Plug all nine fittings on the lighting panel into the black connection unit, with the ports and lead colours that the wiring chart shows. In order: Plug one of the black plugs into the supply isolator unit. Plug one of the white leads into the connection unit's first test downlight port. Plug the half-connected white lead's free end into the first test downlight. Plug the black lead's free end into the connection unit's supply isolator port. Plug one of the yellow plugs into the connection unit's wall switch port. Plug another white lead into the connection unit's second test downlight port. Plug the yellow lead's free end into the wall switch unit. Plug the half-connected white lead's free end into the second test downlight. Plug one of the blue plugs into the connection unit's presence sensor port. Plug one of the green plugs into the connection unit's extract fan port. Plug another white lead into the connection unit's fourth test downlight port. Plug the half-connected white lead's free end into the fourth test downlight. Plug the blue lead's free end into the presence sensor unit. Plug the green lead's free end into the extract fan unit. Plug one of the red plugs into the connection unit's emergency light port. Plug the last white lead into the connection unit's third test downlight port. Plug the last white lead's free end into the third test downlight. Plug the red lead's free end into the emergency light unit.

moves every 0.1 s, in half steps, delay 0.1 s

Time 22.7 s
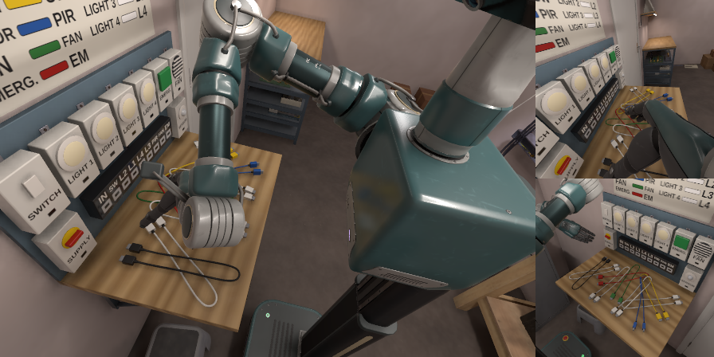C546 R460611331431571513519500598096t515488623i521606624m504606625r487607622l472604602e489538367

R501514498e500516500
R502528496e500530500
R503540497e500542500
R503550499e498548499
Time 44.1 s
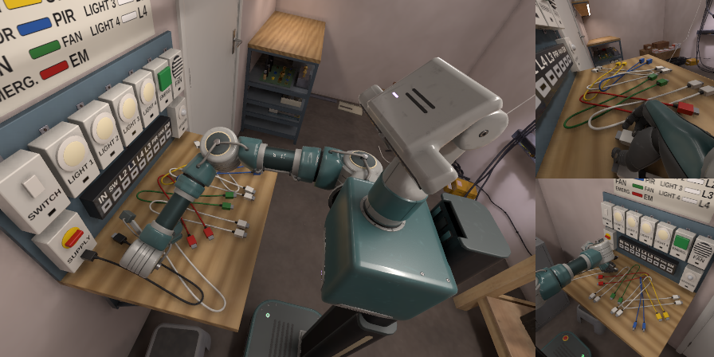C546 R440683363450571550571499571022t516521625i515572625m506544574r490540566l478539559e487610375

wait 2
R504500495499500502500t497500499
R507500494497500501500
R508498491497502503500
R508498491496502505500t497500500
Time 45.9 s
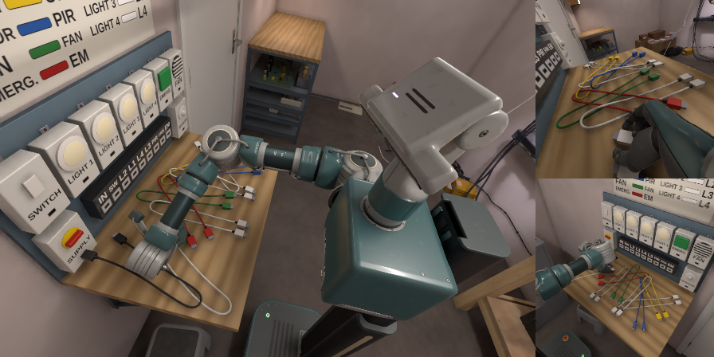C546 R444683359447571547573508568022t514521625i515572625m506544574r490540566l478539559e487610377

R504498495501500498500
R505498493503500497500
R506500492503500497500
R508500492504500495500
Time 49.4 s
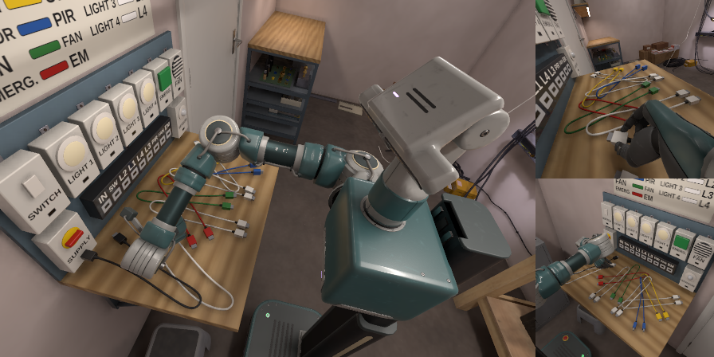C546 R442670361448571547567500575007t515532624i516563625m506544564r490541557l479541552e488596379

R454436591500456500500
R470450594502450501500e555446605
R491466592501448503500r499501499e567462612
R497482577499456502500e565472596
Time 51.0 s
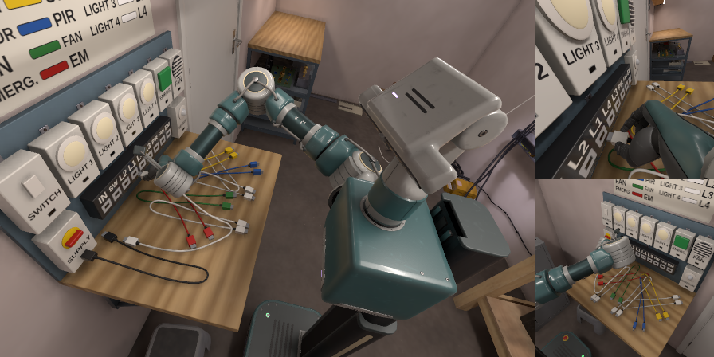C546 R426657390431571513519500598008t516532624i515563625m506545562r490543556l478542551e504584408

Rt503527490i505473489
Rt502526490i504474489
Rt502525490i505475489
Ri502475489
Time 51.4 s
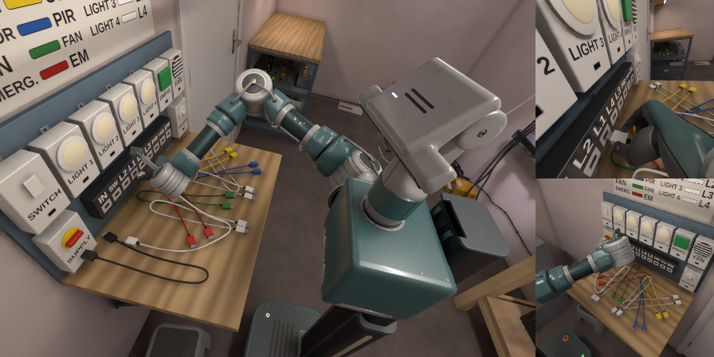C546 R425658390431571513519500598008t516531624i522563626m506545562r490543556l478542551e504585408

Rt504524491
Rt504524491i503476490
hold
hold
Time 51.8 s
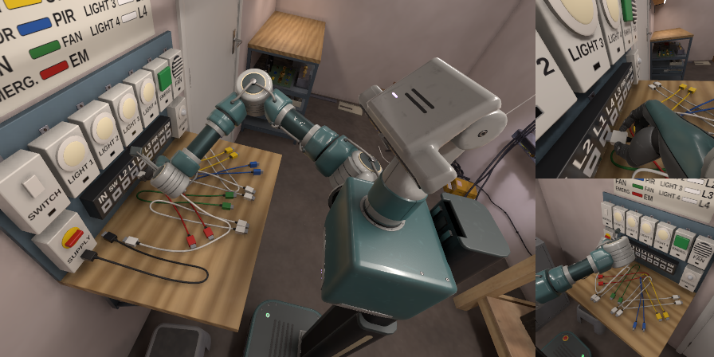C546 R425658390431571513519500598008t516531624i515563625m506545562r490543556l478542551e504585408

hold
hold
hold
R501496498503498497500t501523492
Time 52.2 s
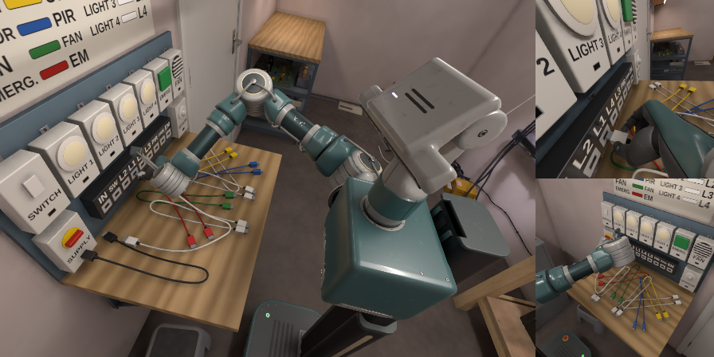C546 R425658391431571513519500598008t517531624i515563625m506545562r490543556l478542551e504585408

R499494497505496493500
R497492497508494492500
R497494497508494492500t501524491i504477491
hold
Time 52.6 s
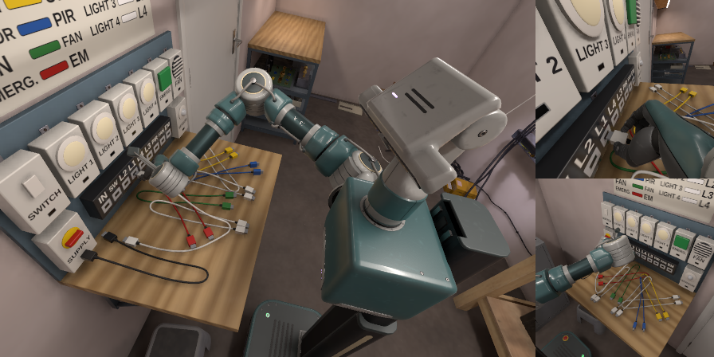C546 R424657391434573514516496599008t517531624i515562625m506545562r490543556l478542551e503583407

R499496497
R499498497
R497498497
R494500498
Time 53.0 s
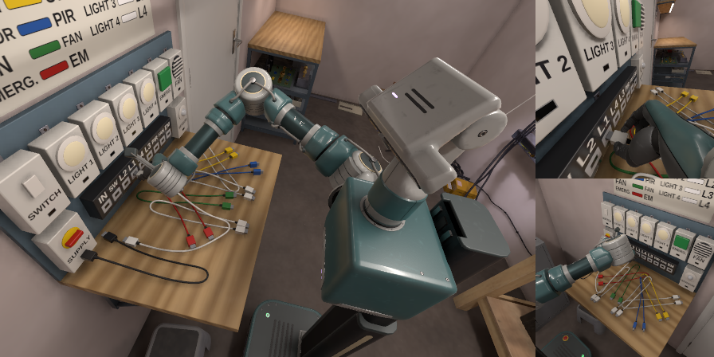C546 R424657391434574514515494599008t517531624i515562625m506545562r490543556l478542551e503583406

R491498500
hold
hold
R496500498
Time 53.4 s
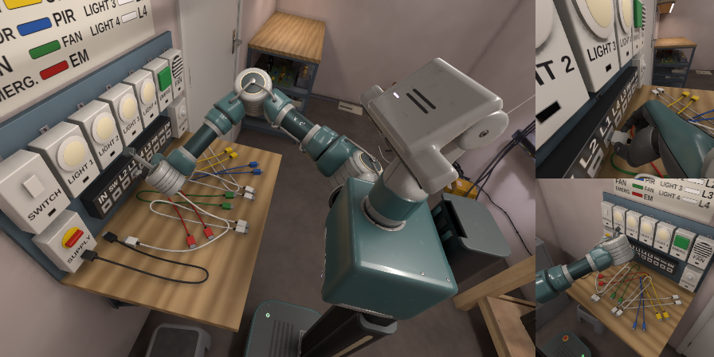C546 R423657391435574514515494599008t516531624i515563625m506545562r490543556l478542551e503583406

hold
hold
hold
Rt501523492
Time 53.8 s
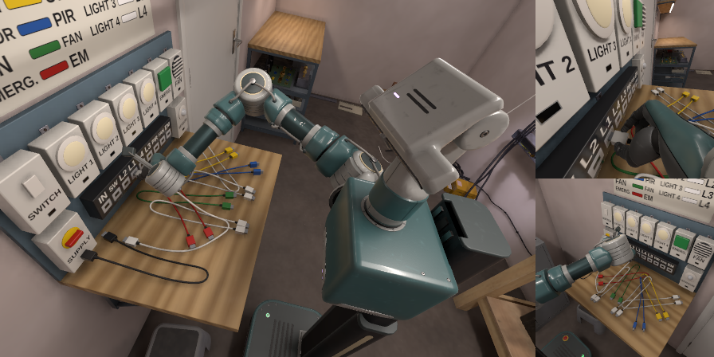C546 R423657391435574514515494599008t516531624i515563625m506545562r490543556l478542551e503584406

hold
hold
hold
R496500498t503528489i505472488
R494502498t504534484i507466483
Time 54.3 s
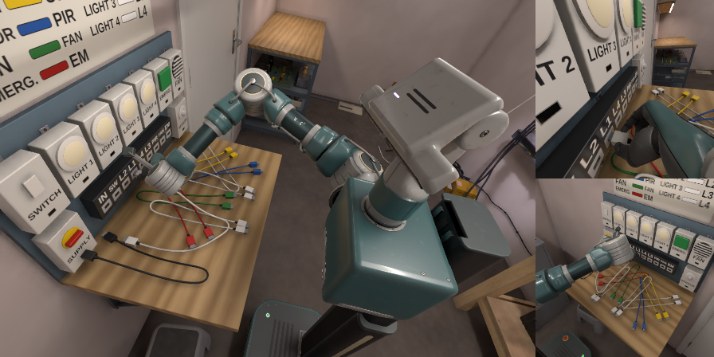C546 R423657391435574514515494599008t515531624i515563625m506545562r490543556l478542551e503584406

R489502495t504535483i507465482
R486500492
R483500488
R479502484
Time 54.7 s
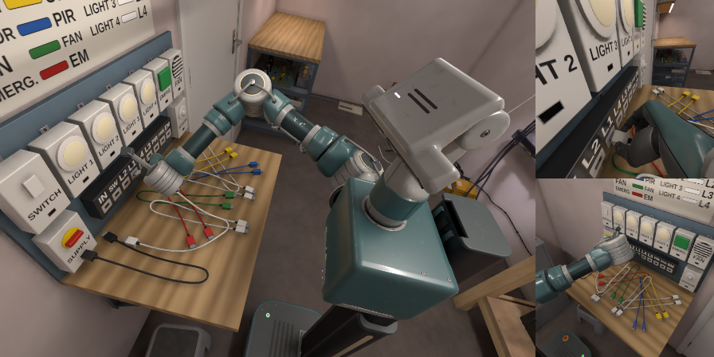C546 R422657391435574515516494599007t515533623i515563625m506545562r490543556l478542551e502584405

R475502483t505533485
R471502481
R475502483t506530487i508461481
R478502482t506530485
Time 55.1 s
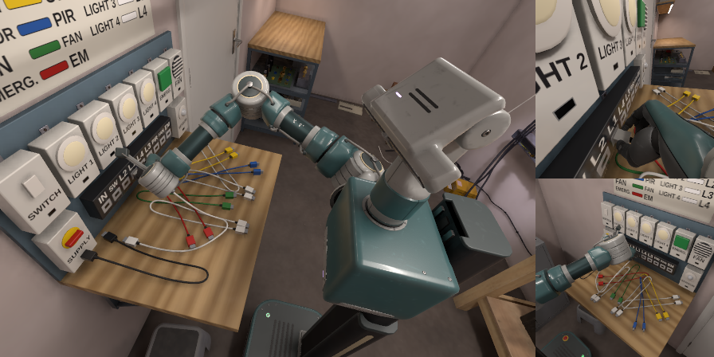C546 R419657390435574516517494598005t513537622i514568626m506545562r490543556l478542551e500585402

R478504482
hold
R486502492
R495502502
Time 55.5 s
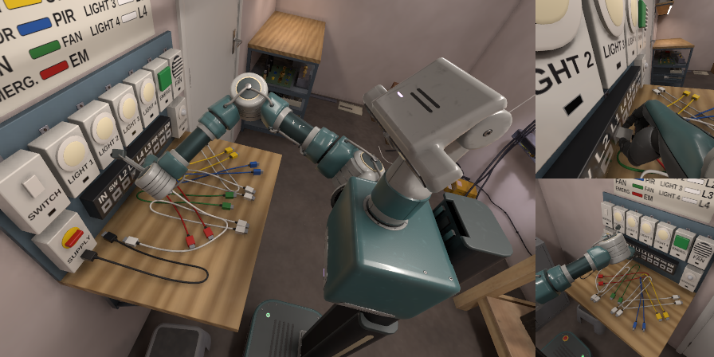C546 R419657389435574516517493598003t512541621i514572626m506545562r490543556l478542551e499585401

R503500508
R506500511
R505500509
Rt506528486i508458482
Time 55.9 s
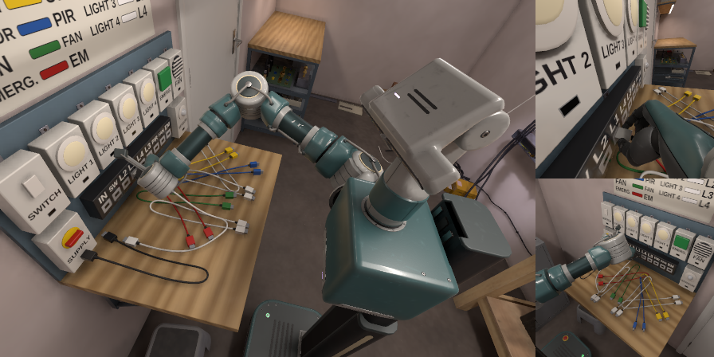C546 R419657389435574515516494599004t513538622i514569626m506545562r490543556l478542551e501585404

hold
Ri507461482
Rt503524490i505470489
R501498498t501509497i501490497
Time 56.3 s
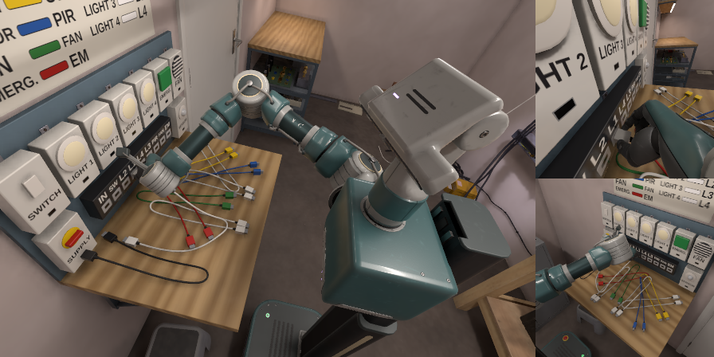C546 R420657390435574514515494599005t514536622i516567626m506545562r490543556l478542551e501584404

R500496496t499500500i497501500
R507488494t498500499i496502499
R524482489t499499500i498502500
R546474481t500499500i499502500
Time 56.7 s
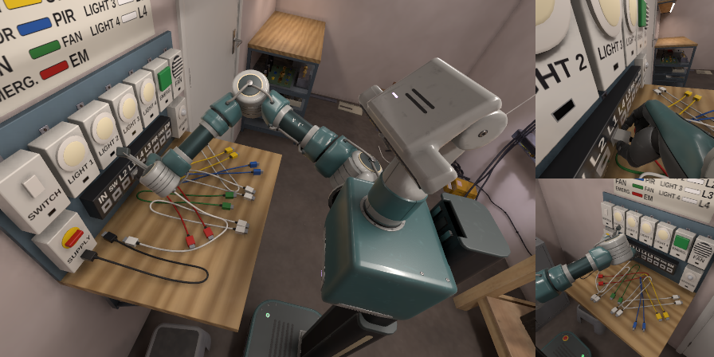C546 R421656390435574514515495599009t513533623i516570626m506545562r490543556l478542551e502583405

R560478467499500502500t500499500i499502500
R559502440t501495501i500499500m500499505r500500503l500499501
R549532417501502503500t501494501i500497499m500498507r500499504l501498505e466512457
R535550400501504503500t501495501m500498508r500496505l500498504
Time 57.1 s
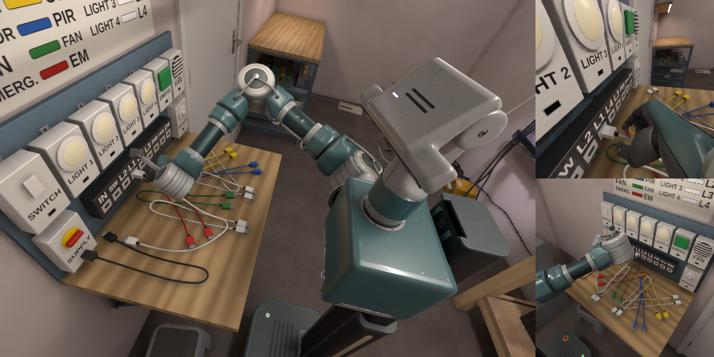C546 R432654381434573514515495599011t514531623i515570626m506544565r490543557l478541551e501582403

R525556397t501497501m500498504r500498505l501499506
R515556400499504502500i500499500m500499503r500500504l500499504
R507554405499504502500m500500502r500501503l501499504
R495550411499504502500r500500502l500500502
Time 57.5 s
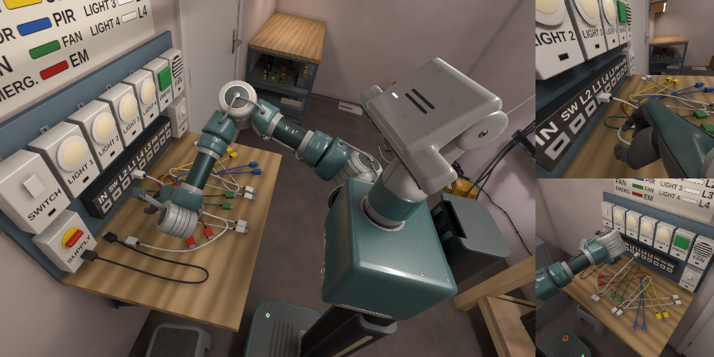C546 R436665361433572516518495598013t515527624i515568625m506542571r490541563l478539558e491591387

R488546418499502502500m500501502r500500502
R486536437i500499500
R490522458499500502500r500500501
R495510481m500501501
